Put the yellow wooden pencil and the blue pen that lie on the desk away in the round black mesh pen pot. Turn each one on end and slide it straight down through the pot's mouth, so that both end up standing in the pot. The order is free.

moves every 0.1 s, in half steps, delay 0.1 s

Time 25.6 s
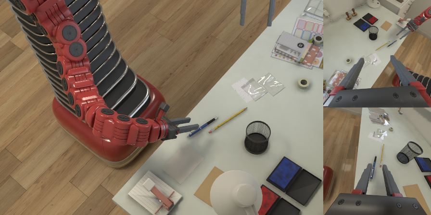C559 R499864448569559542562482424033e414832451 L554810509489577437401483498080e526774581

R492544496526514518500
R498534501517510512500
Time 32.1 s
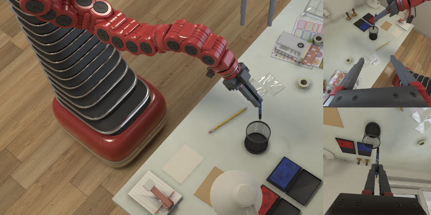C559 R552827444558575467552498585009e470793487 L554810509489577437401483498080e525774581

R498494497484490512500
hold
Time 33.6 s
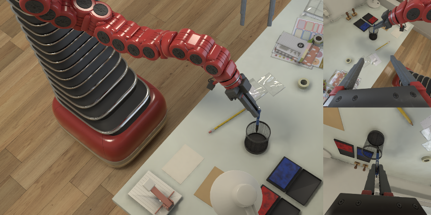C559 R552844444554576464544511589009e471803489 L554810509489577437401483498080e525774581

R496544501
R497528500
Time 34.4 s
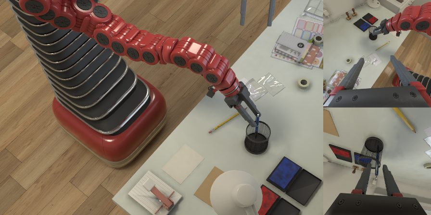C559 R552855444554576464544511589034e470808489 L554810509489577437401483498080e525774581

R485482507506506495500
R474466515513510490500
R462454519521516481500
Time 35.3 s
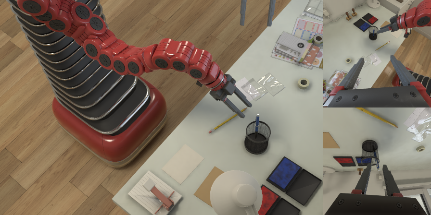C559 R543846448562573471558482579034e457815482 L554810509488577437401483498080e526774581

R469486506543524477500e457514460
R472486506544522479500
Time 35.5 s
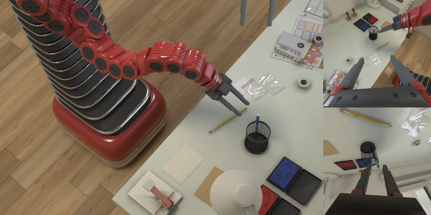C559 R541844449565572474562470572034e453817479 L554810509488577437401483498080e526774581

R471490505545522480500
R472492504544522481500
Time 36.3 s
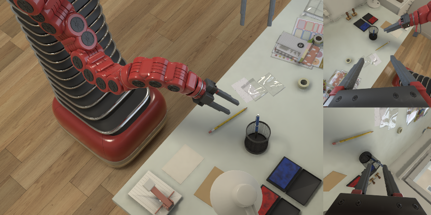C559 R532844451574567491566431531034e441823470 L554810509489577437401483498080e526774581

R472510499548518493500
R472512499549518495500
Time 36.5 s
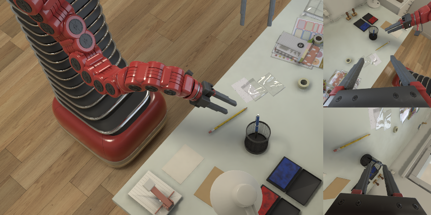C559 R530844451575565496565426518034e439825469 L554810509489577437401483498080e526774581

R472514499549518495500
R474516500549516498500
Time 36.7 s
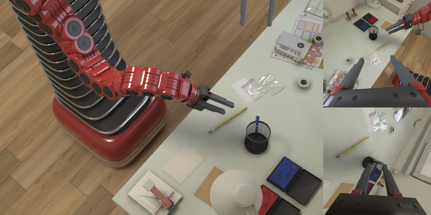C559 R528845451577564500564424505034e437826467 L554810509489577437401483498080e526774581

R473520498550516499500
R474520500550516502500
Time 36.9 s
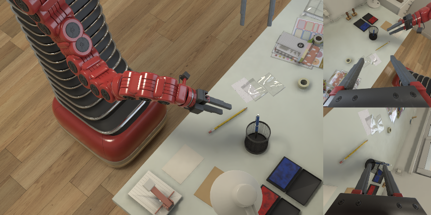C559 R526847450577563505563423492034e435828466 L554810509489577437401483498080e526774581

R474522500550516502500
R476524498549516505500
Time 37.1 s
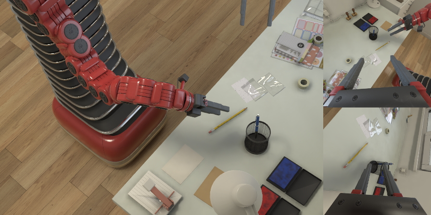C559 R525848450578562510563425479034e433829465 L554810509489577437401483498080e526774581

R479526499551516506500
R479528499550516509500
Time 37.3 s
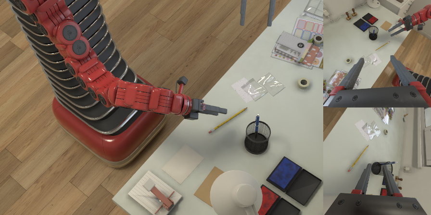C559 R523850450578561515562429466034e432830464 L554810509489577437401483498080e526774581

R480528500549514510500
R482530499547514512500
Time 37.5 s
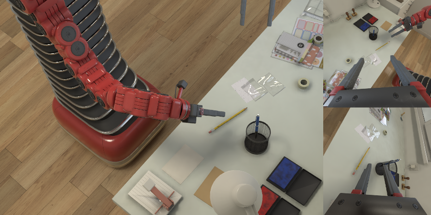C559 R521853450577560521562437454034e431831462 L554810509489577437401483498080e526774581

R483532498548514513500
R486534501547514515500
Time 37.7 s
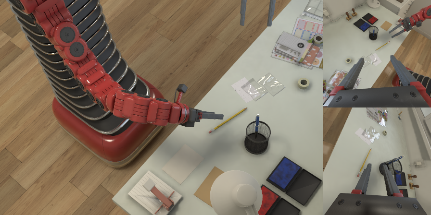C559 R520855450576560525562445444034e430832461 L554810509489577437401483498080e526774581

R487534500545514516500
R488538501546514517500
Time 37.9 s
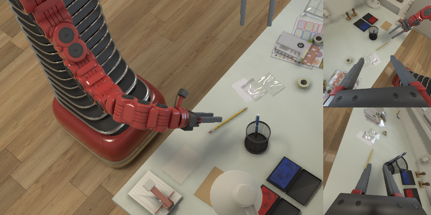C559 R519858450575559530561456435034e430832459 L554810509489577437401483498080e526774581

R490538503546514520500
R491540505546514523500
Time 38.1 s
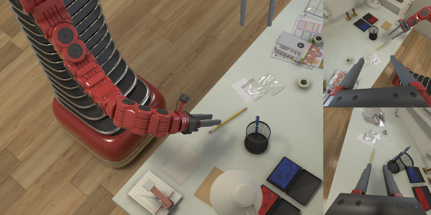C559 R518861450574558535560467427034e430832457 L554810509489577437401483498080e526774581

R494542505541514524500
R496540505533512520500
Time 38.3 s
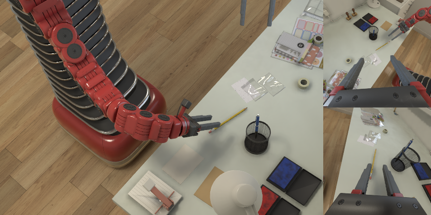C559 R518864450572558539559477423034e431832455 L554810509489577437401483498080e526774581

R499534506524508514500
R498526504
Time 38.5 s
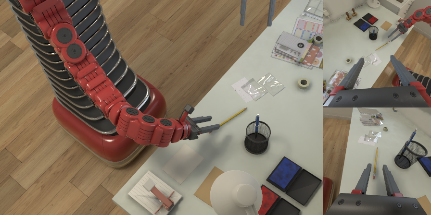C559 R518868451570557543558490419034e432831453 L554810509489577437401483498080e526774581

hold
hold
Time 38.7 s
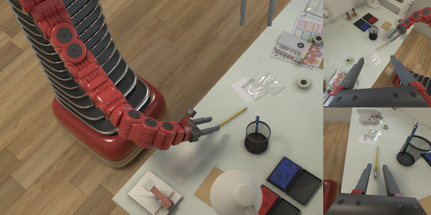C559 R518871451568557545556499417034e433831453 L554810509489577437401483498080e525774581

R498500501
hold
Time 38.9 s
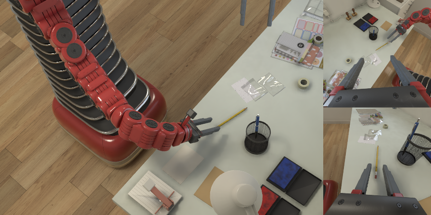C559 R518872451568557546556500417034e433831452 L554810509489577437401483498080e526774581

hold
hold
R501514504
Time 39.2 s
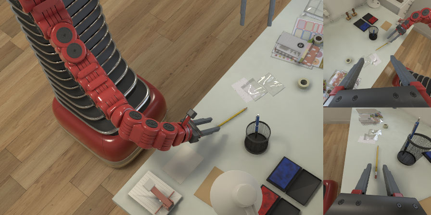C559 R518872451568557546556500417034e433831453 L554810509489577437401483498080e526774581

R506530508
R510542510
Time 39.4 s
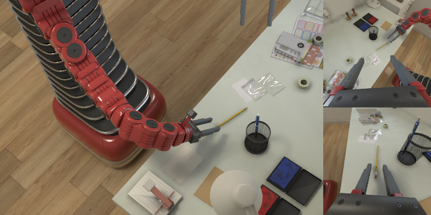C559 R518873451568557546556500417034e433831453 L554810509489577437401483498080e526774581

R510542510
R508532507500502500500
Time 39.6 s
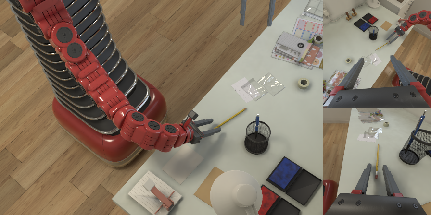C559 R519877452568557546556500417034e434831453 L554810509489577437401483498080e525774581

R506522505
R502510503
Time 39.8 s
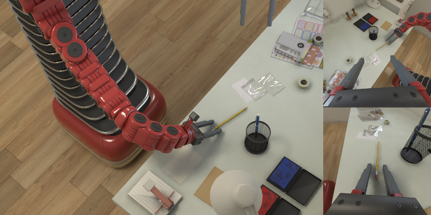C559 R520880453568557546556500417034e435832453 L554810509489577437401483498080e526774581

hold
hold
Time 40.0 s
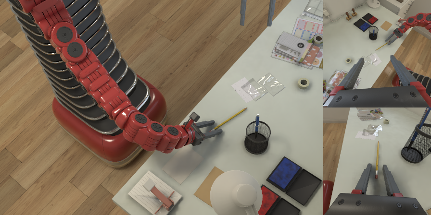C559 R520880453569557545555500417034e435832453 L554810509489577437401483498080e526774581

R498502501500500500473
hold
hold
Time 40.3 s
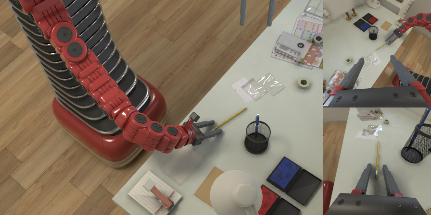C559 R520880453569557545555500417034e435832453 L554810509489577437401483498080e526774581

hold
hold
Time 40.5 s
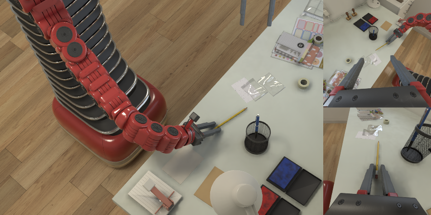C559 R520880453568557546555500417013e435832453 L554810509489577437401483498080e526774581

hold
R500502503500500500497
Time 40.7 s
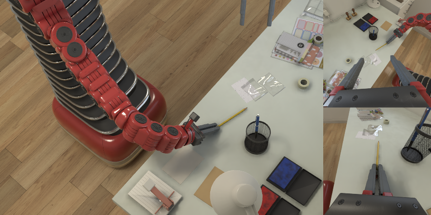C559 R520880453569557546555500417007e435832453 L554810509489577437401483498080e526774581

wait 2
R503482500
R506460498496500498500
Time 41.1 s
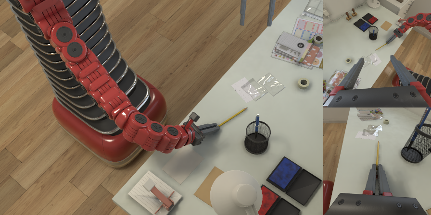C559 R520880453569557545555500417006e435832453 L554810509489577437401483498080e526774581

R513424490487498493506
R517400487473496485500
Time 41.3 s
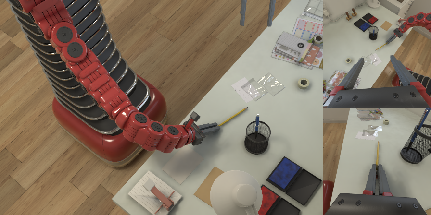C559 R520880453568557545555500417006e435832453 L554810509489577437401483498080e526774581

R522394483464494480500
R525400483457494477500
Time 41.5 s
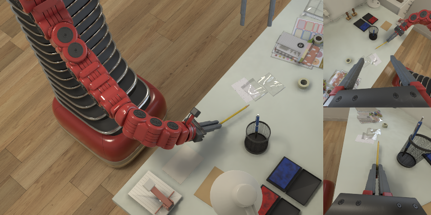C559 R522872452570558542556493417006e435831454 L554810509489577437401483498080e526774581

R524410482454492480500
R524416482453492481500
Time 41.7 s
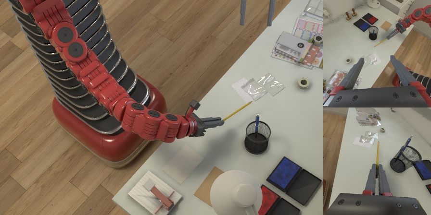C559 R523865450572558538556484419007e436829456 L554810509489577437401483498080e526774581

R524420482449492484500
R525422480448492485500
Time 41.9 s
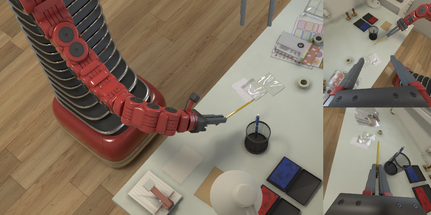C559 R526857449575559531557468424007e436828457 L554810509489577437401483498080e526774581

R524428482449492489500
R525430480447492490500
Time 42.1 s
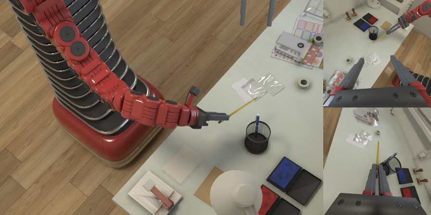C559 R528851447576560524557455431007e438826459 L554810509489577437401483498080e526774581

R525434483448492495500
R524438482446490496500
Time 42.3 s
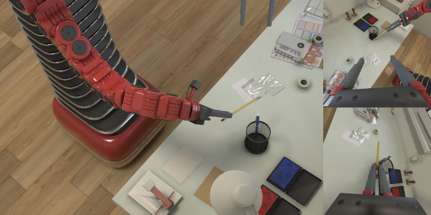C559 R529847446577560519557447437007e439824460 L554810509489577437401483498080e526774581

R523440480447490500500e526460510
R523446480448490502500e529460511
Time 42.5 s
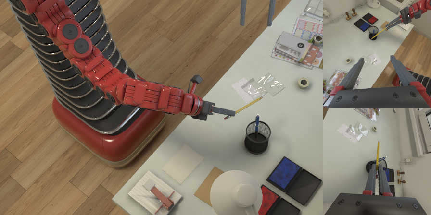C559 R532841444578562510558436450007e441821461 L554810509489577437401483498080e526774581

R523450480448490505500e533458513
R522452483448490508500
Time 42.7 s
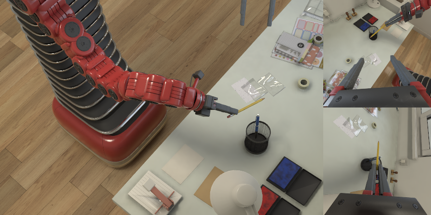C559 R534836442577563504559429461007e444818462 L554810509489577437401483498080e526774581

R521454484447488510500
R519456483449488512500
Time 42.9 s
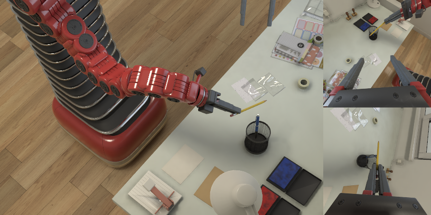C559 R536833441576565497562426473007e446815463 L554810509489577437401483498080e525774581

R517458482450488514500
R517462482452488517500
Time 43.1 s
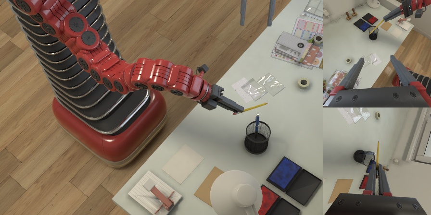C559 R538830440574566490565425486007e449811465 L554810509489577437401483498080e526774581

R515468483452488520500
R513470485453486524500
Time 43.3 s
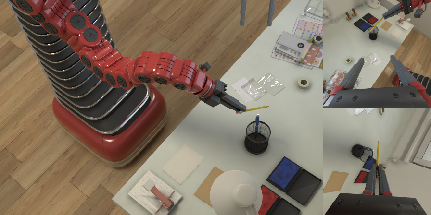C559 R539827438572567484568427498007e452808467 L554810509489577437401483498080e525774581

R513470487454484525500
R510472487455484527500
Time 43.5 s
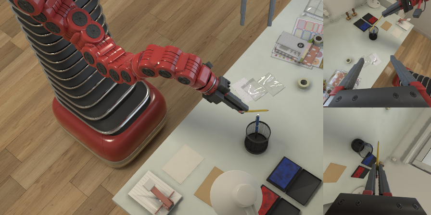C559 R540825437570569479571430507007e456804470 L554810509489577437401483498080e525774581

R507478489458484527500
R506482488460484531500
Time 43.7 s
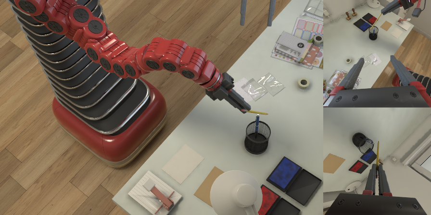C559 R542823436565571472576439522007e459801473 L554810509489577437401483498080e525774581

R504482489462482532500
R502486493464482535500
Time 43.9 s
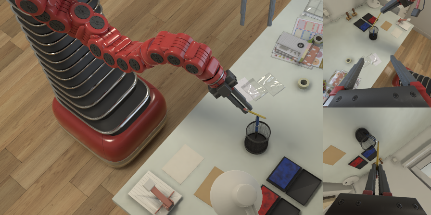C559 R542822435562572468579446529007e463797476 L554810509489577437401483498080e525774581

R501492494465480537500
R499490496470480536500
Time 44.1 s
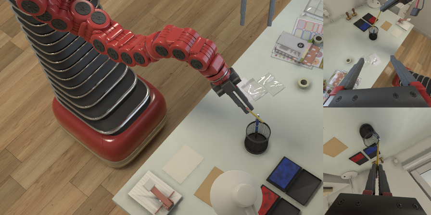C559 R543821434555575463582459540007e467794479 L554810509489577437401483498080e525774581

R498494497474482532500
R497494500480486526500
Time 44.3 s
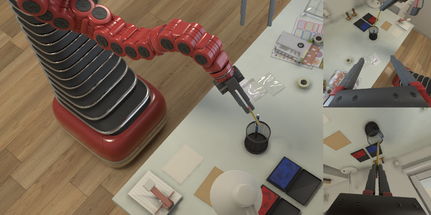C559 R543820434551576460583468546007e470790483 L554810509489577437401483498080e525774581

R497494500488492517500
hold
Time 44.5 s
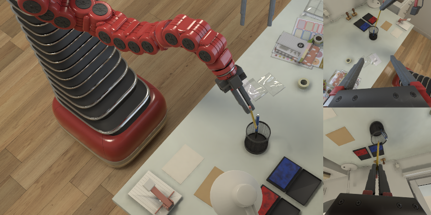C559 R543820433546577457583479552007e473787485 L554810509489577437401483498080e525774581

hold
hold
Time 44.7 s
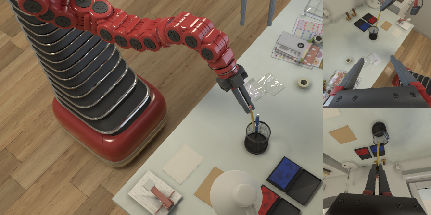C559 R543820434543578455582486555007e474786487 L554810509489577437401483498080e525774581

hold
R496512498
